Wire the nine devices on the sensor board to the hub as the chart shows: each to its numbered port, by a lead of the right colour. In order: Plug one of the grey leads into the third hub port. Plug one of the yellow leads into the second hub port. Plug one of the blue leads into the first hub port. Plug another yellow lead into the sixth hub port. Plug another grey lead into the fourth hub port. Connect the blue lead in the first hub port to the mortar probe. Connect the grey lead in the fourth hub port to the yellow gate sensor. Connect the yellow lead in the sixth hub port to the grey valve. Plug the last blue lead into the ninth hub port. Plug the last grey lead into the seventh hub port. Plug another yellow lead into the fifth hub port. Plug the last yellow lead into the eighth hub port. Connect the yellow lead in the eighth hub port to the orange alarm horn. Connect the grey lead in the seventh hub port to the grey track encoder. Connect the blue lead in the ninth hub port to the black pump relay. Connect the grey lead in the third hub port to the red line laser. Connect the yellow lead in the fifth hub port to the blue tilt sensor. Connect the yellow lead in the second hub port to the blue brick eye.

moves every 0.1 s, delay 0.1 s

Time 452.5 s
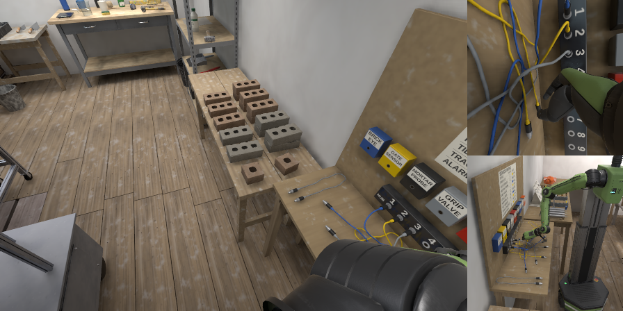C546 R642686299557570457565493575015t515526625i515568626m507543574r490540566e609590264 E466546

R521510505499501500500t500504500i500496500m500501501r500500501
R520511505499501501500t501509498i501492498m499500500r500501500
R518511503t502518493i503482493m500500498r500500498
R516509502500501501500t500502500i500497500m499500500r499500500
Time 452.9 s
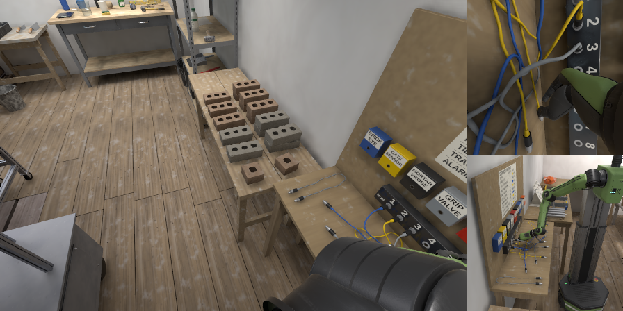C546 R651692301556570456566495575000t516539622i517555623m506543573r490541565e606595264 E466546

R512509500500501501500t501508498i501493498m500500498r500500498
R508509499500501502500t499492503i498508503m500500502r500500501
R505508499t499492502i498508502r500500501
R503507499499501501500i498510503
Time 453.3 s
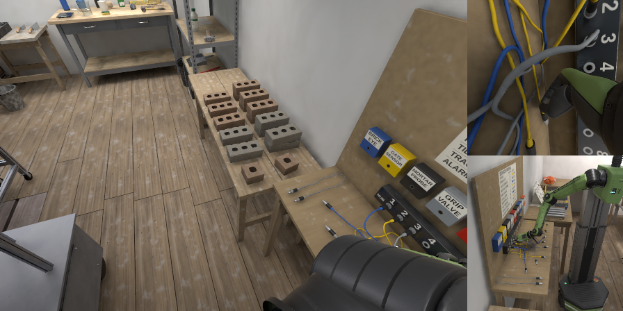C546 R655696300553571454568496574000t516538623i516556624m506543573r490540565e604598265 E466546

Ri499507502r500500501
R500502499t501497501i499507502
hold
Ri499507502
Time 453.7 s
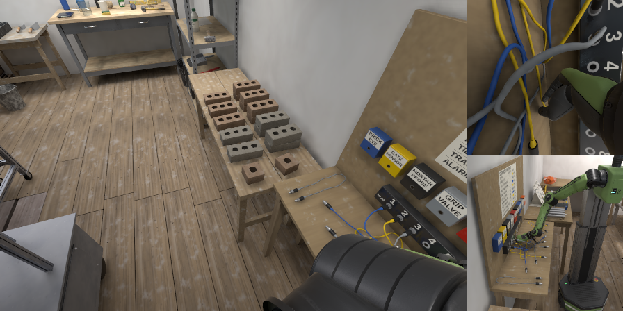C546 R656697300553571454568497573004t514532624i516560625m506544574r490540566e604600266 E466546

Rt502498501
hold
Rt503497501i499508501
hold
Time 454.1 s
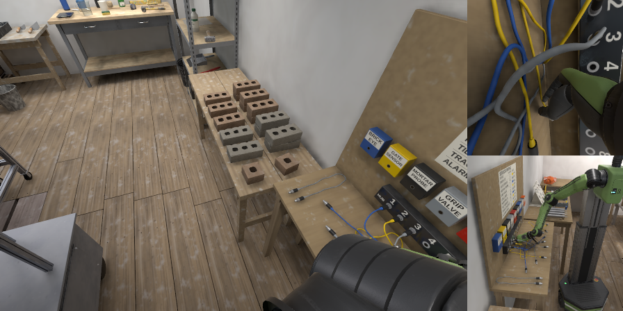C546 R656697300553571454568497573005t514532624i515561625m506544574r490540566e604600266 E466546

Ri499508501
hold
hold
Rt504497500
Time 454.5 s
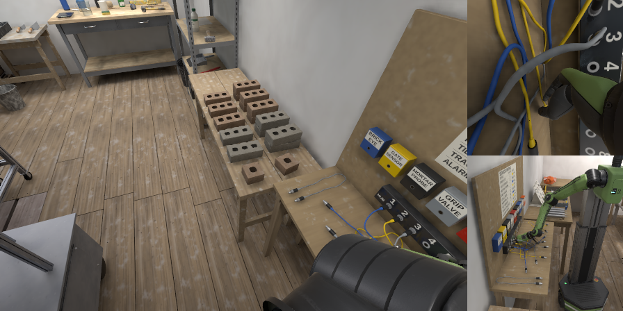C546 R656697300553571454568497573006t514532624i515563625m506544575r490540566e604600266 E466546

Rt502505500i500497500
Ri501495500
hold
Rt502506500i501494500
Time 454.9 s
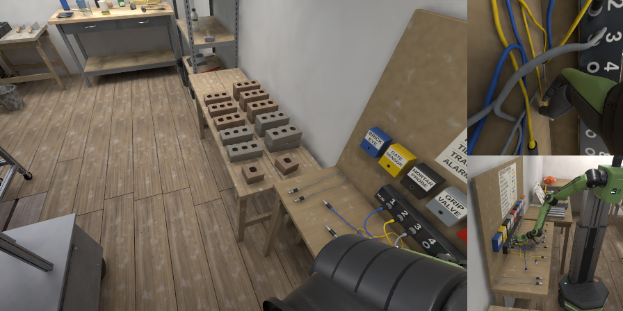C546 R656697301553571454568497573003t514534625i515562626m506544574r490540566e604600266 E466546

R500503498500500501500t501506500i501494500
R500503498t501506500i501493500
Rt501506500i501497499
Rt501506500
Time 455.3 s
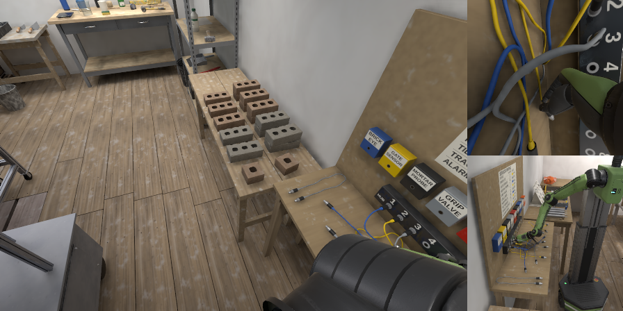C546 R656696301553571454568497573000t514541625i515559627m506544574r490540566e604600266 E466546

hold
Rt501503499i501494499
Rt501509496i502486496m500500498r500500498
Rt502514494i504479493m500500497r500500497
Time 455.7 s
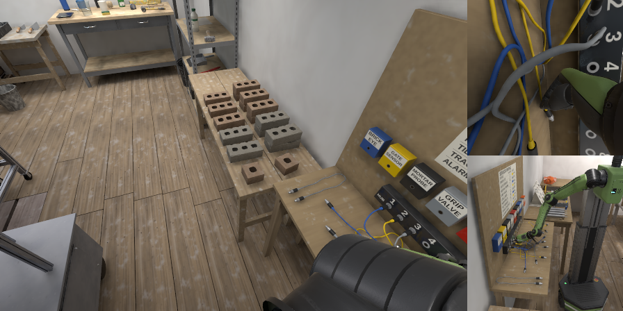C546 R656696301553571454568497573000t515546624i516558626m506544574r490540566e604600266 E466546

R496503497t502516494i504477492m500500497r500500497
R489503494m500500497r500500497
R482504493m500500497r500500497
R479504492499500502500t502514494i503478491m500500497r500500497
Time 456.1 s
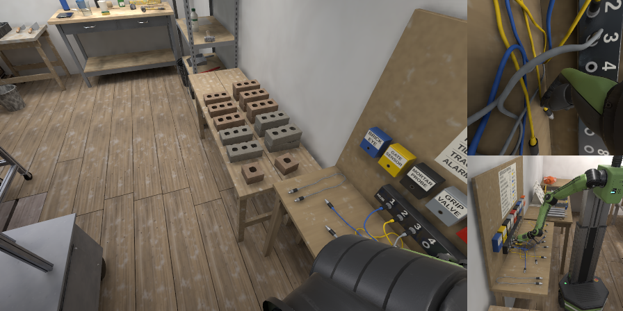C546 R653696299553571454568497573000t515548624i517557627m506544570r490540561e604599264 E466546

R480504493m500500497r500501497
R483503494500501502500m500500497r500501497
R488503496m500500497r500501497
R493503498m500500497
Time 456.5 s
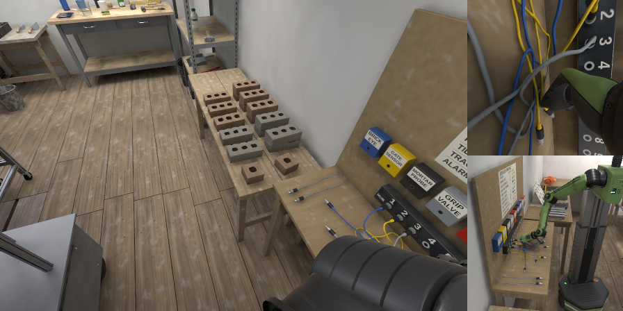C546 R647696297552572453569498573000t515547624i516556626m506544567r490541558e605599263 E466546

Rm500500497r500501498
Rm500501497
Rr500501499
hold
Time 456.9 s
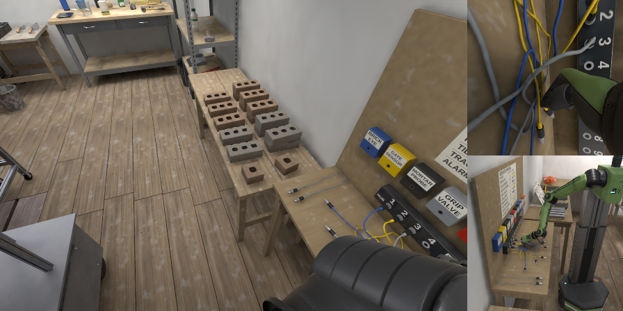C546 R646696297552571453569498573000t515547624i516556626m506545563r490543556e605599262 E466546

hold
hold
hold
hold
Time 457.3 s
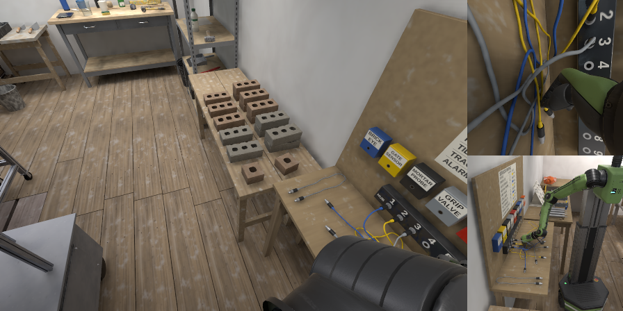C546 R646696297552571453569498573000t515547624i516556626m506545563r490543556e605599262 E466546

hold
hold
hold
hold
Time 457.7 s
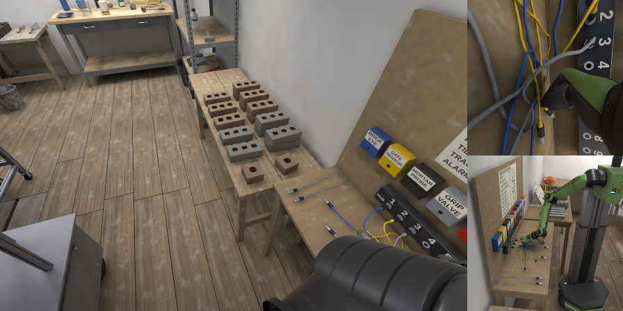C546 R646696297552571453569498573000t515547624i516556626m506545563r490543556e605599262 E466546

hold
hold
hold
hold
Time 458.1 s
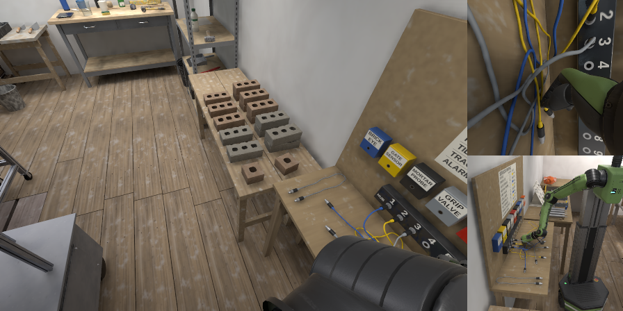C546 R646696297552571453569498573000t515547624i516556626m506545563r490543556e605599262 E466546

hold
hold
hold
hold
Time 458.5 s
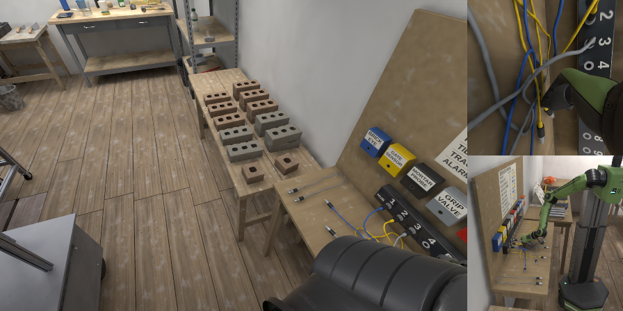C546 R646696297552571453569498573000t515547624i516556626m506545563r490543556e605599262 E466546

hold
hold
hold
hold
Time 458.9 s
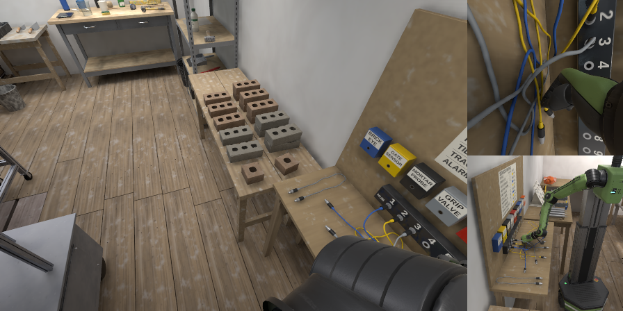C546 R646696297552571453569498573000t515547624i516556626m506545563r490543556e605599262 E466546

hold
hold
hold
hold
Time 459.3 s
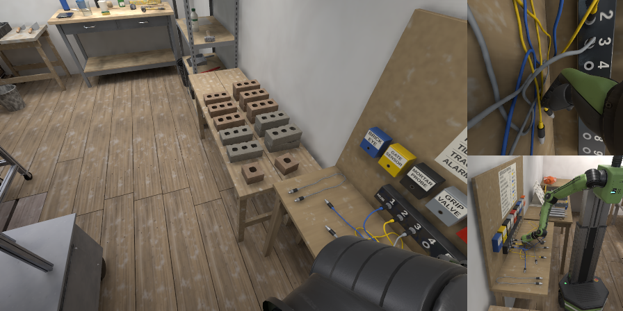C546 R646696297552571453569498573000t515547624i516556626m506545563r490543556e605599262 E466546

hold
hold
hold
hold
